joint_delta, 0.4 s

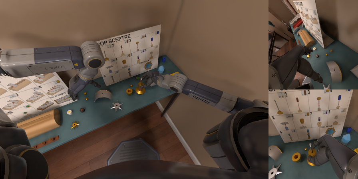R joints 68 63 -109 109 41 -33 76, 476 -100 884, 4 64 -77, 100 -7 -1, 19, tips 15 23 124, 15 70 125, 6 44 67, -10 42 59, -22 41 54. L joints 31 100 -99 105 -91 110 -6, 410 190 973, 11 -7 -99, 17 -98 9, 96, tips 15 12 123, 21 -106 124, 4 -106 125, -13 -107 122, -28 -104 102. Torso joints 573. Base. Camera 102 -9 1420, 53 -7 -85, -12 -99 0

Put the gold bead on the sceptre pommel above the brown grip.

R527543500515551515482508t500493500i500507500m500500501r500500501l500499501 L500500500500500500501500 B500500500
